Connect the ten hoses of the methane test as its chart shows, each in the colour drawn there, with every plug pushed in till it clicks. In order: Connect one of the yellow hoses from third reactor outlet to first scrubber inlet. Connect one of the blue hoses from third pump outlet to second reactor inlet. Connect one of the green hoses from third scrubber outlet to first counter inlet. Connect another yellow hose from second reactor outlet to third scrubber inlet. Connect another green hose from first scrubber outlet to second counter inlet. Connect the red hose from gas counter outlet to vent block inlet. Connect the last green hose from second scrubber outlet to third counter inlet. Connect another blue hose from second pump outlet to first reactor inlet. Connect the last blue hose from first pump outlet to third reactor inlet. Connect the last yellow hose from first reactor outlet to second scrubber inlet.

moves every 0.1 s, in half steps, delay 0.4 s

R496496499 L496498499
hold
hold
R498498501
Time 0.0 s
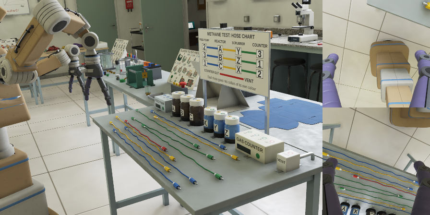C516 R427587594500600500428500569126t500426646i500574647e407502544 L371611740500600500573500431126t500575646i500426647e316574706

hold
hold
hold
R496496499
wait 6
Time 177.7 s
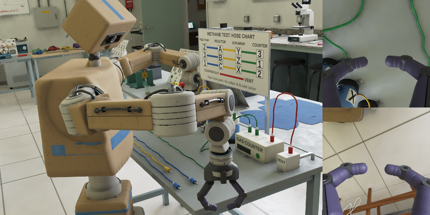C516 R530638462500600500600500500026t500478630i500521630e499554422 L525639634500600500400500500026t500522630i500479631e485555664

B493534560
B492537566
B492538569
B492539569
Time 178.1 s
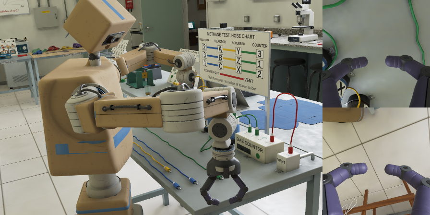C516 R533639473500600500600500506026t500478630i500521630e505554432 L518638644500600500400500494026t500522630i500479631e475555672

B493537565
B494531556
B495524544
B497517530
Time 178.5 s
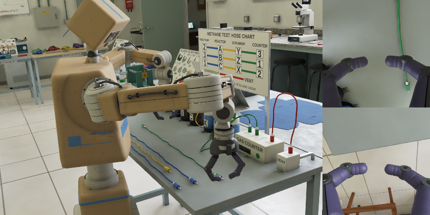C516 R540638510500600500597500525026t500478630i500521630e520554463 L492639674500600500403500474026t500522630i500479631e444555693

B499509514
hold
hold
hold
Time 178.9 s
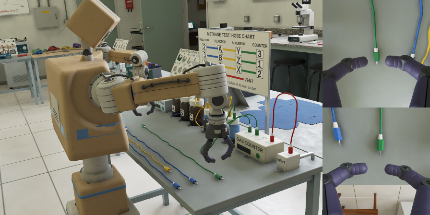C516 R539638542500600499591500542026t500478630i500521630e528554492 L464639696500600499409500458026t500522630i500479631e415555706

hold
hold
hold
hold
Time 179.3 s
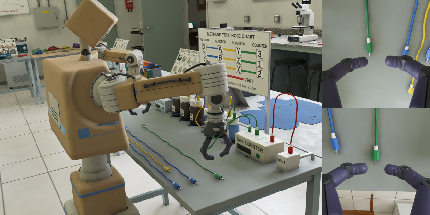C516 R539639546500600500590500544026t500478630i500521630e529554497 L460638698500600500410500456026t500522630i500479631e410554708

R499508498 L502508499
R498520499e502504506 L504520501e514502498
R498538499e503502510 L509538504e522504496
R499550496e503514512 L516550506502502499500
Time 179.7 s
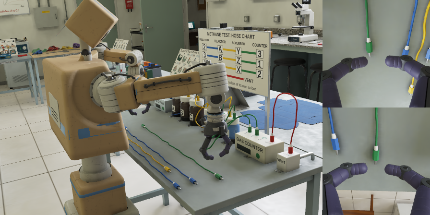C516 R539638546500600500590500544026t500478630i500521630e529554497 L460639698500600500410500456026t500522630i500479631e410555708

R499550496e506524507 L514550505
R499546496e506528507 L507546502
R498536499502498499500e504522507 L502536501
R498528499 L500528500
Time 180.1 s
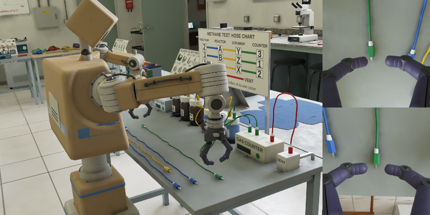C516 R539645546500600500590500544026t500478630i500521630e529554498 L462645699499600500410499456026t500522630i500479631e413555707

R499516498 L499516498
R498510499 L497510497
hold
hold
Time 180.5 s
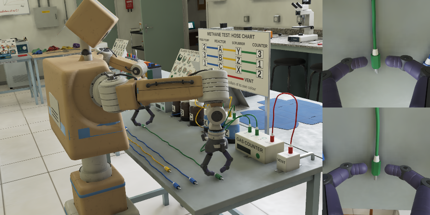C516 R539655546500600500590500544026t500478630i500521630e530560499 L464655700499600500410500457026t500522630i500479631e417560706

hold
hold
hold
R500498500 L498496501
hold
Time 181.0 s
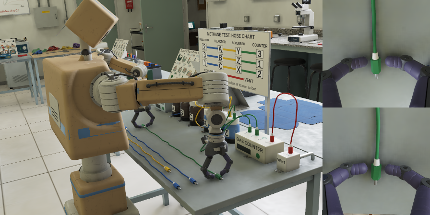C516 R539657546500600500590500544026t500478630i500521630e530561500 L464657700500600500410500457026t500522630i500479631e417562706

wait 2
Rt500505499i500495500 Lt500495500i500505500
hold
Rt500504500i500495500 Li500505500
Rt500503500i500495500 Lt500497500i500505500
Ri500495500 Li500505500
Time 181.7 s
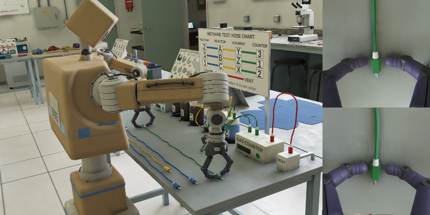C516 R539657546500600500590500544026t500478630i500521630e530561500 L464657700500600500410500457026t500522630i500479631e417562706

Rt500503500i500495500 Lt500497500i500505500
Rt500503500i500495500 Lt500497500i500505500
Rt500504500i500495500 Lt500499499i500505498
Rt500502498i500495497 Lt500498498i500505496
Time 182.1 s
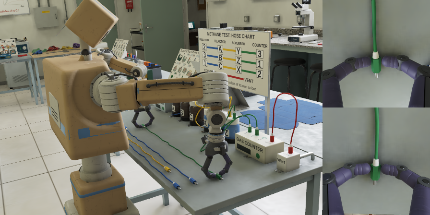C516 R539657546500600500590500544014t500484630i500515630e530561500 L464657700500600500410500457015t500516630i500485631e417562706

Lt500497498i500507496
R498498499t500504498i500493496 Li500505498
hold
Rt500505498i500493497 Lt500496498i500505498
Li500506497
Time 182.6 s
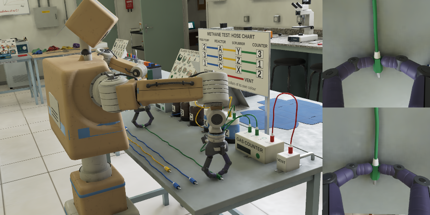C516 R539657546500600500590500544009t500486630i500511631e530561500 L464657700500600500410500457010t500515629i500489630e417561706

Rt500506497i500491495 Lt500495498i500507497
hold
R498494501t500507496i500489494 L499494498499500498500t500494497i500509496
R498490501502500499500 L499490496
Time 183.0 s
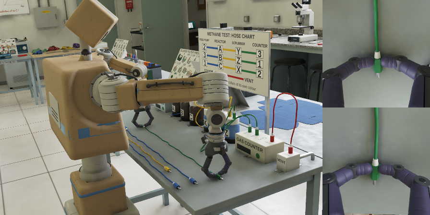C516 R539657546500600500590500544008t500486630i500511631e530561500 L464657700500600500410500457008t500515629i500490630e417561706

R497480503506502498500t500508496i500488493 L502480491497498495500t500493496i500511494
R496468507512504499500 L507466486494496491500
R499460511516506500500t500509495i500486492 L515456479490494486500t500491496i500513493
R504456515525506500500 L525454470485494481500
R509458518531508500500t500510494i500485491 L534456466481492476500t500490495i500514492
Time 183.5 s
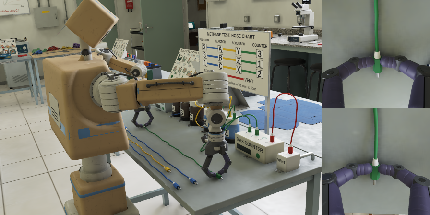C516 R539656546500600501590500544008t500486630i500511631e530561500 L464657700500600500410500457008t500514629i500490631e416561706

R514462521533510501500i500484490 L542460462480490472500t500490494i500515490
R516464521535510501500 L547464458478490471500
R516466521537510498500t500511493i500483489 L547466458478490471500t500490493i500517489
R516466521537512498500i500482488 L547464458477488469500
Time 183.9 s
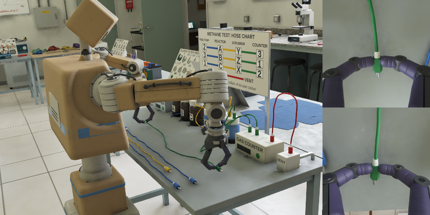C516 R539648549501599513591493540008t500486630i500511631e528559492 L468649695511599493412506453008t500514630i500490631e411559708

R518466520537512498500 L545466459478488471500t500489493i500518488
R518466520539510500500t500512492i500481487 L547466458477490469500e482510503
R516466521539510500500 L549466458477490469500t500488492i500520487
R516466521537510498500t500513491i500479486 L547466458477488469500
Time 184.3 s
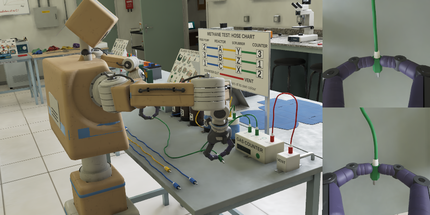C516 R543641555503592538594484530008t500486630i500511631e523560479 L478641687532592479418516445007t500514630i500489631e404561709

R516466523537510498500 L545468459477490469500t500487491i500521485
R516466523539512498500t500514491i500478485 L547466458479490468500
R516468521537512498500 L547468458480488470500t500486490i500522484
R516472521537512498500t500515490i500477483 L547470458478488471500
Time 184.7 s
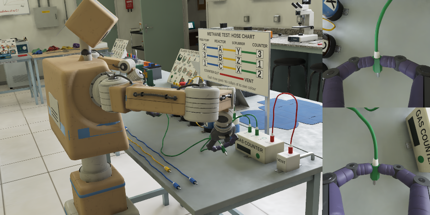C516 R547633560508578562596477517008t500486630i500511631e518564469 L490633677553579469428523435007t500513630i500489631e400563709

R518474522535514499500e495516495 L546472463480488470500t500485490i500523483
R520480520531520498500t500516489i500476482e498518501 L545476467483484474500i500524482
R523488517526526497500e502522506 L544482472484482479500
R525494514524530498500t500517488i500475480 L545486475485480481500t500484489i500525481
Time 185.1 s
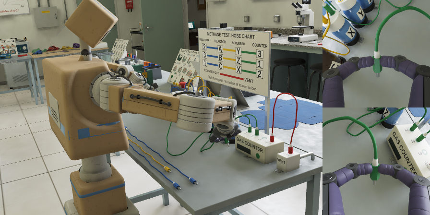C516 R551626566515559579596473502007t500486630i500510631e513568464 L501626668571560463439527425007t500513630i500490631e399568709

R525498514522532498500 L544488480487480483500t500483488i500526480
R526500514520532497500t500518487i500474479 L544488480488478485500e544532486
R527500516520532497500 L544488480488478485500i500527479e547534483
R527500516520534497500 L542490480488478485500e546538479
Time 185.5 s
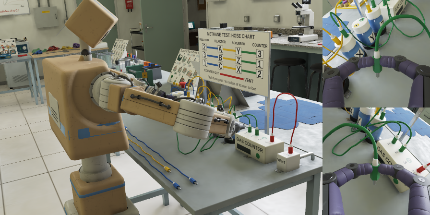C516 R557622571528540587595474482007t500486630i500510631e512572463 L512620661584540465452525416007t500513630i500489631e403574708

R527500516520536497500 L542490480488478485500
R527498516520534497500 L544488478488478485500
R525500516520534499500 L544490480488478485500
R525500516520534499500 L544490480486478485500
